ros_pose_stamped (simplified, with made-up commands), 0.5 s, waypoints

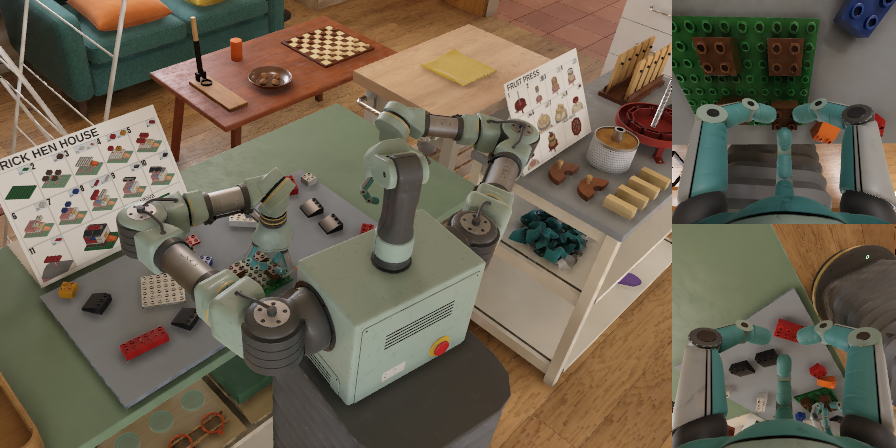R 402 -315 953, 0 0 -100, -59 81 0, 32, tips 0 -24 133, 21 12 133, -20 12 132. L 403 8 887, 3 0 -100, 63 -78 2, 22, tips 0 19 133, 16 -9 133, -17 -9 133. Base. Camera -544 549 1965, 61 -46 -65, -56 -82 6
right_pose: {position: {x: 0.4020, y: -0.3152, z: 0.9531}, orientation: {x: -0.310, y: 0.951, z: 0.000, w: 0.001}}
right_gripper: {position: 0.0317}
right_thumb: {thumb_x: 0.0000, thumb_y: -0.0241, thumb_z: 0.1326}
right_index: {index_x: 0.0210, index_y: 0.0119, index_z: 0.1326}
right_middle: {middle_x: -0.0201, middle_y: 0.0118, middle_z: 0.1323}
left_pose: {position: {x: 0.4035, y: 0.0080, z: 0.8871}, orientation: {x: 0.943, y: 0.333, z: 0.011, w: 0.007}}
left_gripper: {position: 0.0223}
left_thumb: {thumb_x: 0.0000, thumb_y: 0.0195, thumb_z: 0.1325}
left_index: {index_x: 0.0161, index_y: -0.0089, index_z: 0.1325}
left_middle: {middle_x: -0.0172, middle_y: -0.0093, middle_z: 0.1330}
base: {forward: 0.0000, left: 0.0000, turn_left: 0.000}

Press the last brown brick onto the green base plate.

right_pose: {position: {x: 0.4018, y: -0.3152, z: 0.9534}, orientation: {x: -0.305, y: 0.952, z: 0.000, w: 0.002}}
right_thumb: {thumb_x: 0.0000, thumb_y: -0.0235, thumb_z: 0.1324}
right_index: {index_x: 0.0206, index_y: 0.0116, index_z: 0.1323}
right_middle: {middle_x: -0.0206, middle_y: 0.0116, middle_z: 0.1323}
left_pose: {position: {x: 0.4037, y: 0.0075, z: 0.8832}, orientation: {x: 0.943, y: 0.333, z: 0.012, w: 0.007}}
left_gripper: {position: 0.0077}
left_thumb: {thumb_x: 0.0000, thumb_y: 0.0099, thumb_z: 0.1269}
left_index: {index_x: 0.0022, index_y: -0.0009, index_z: 0.1225}
left_middle: {middle_x: -0.0021, middle_y: -0.0005, middle_z: 0.1209}
base: {forward: 0.0000, left: 0.0001, turn_left: 0.000}
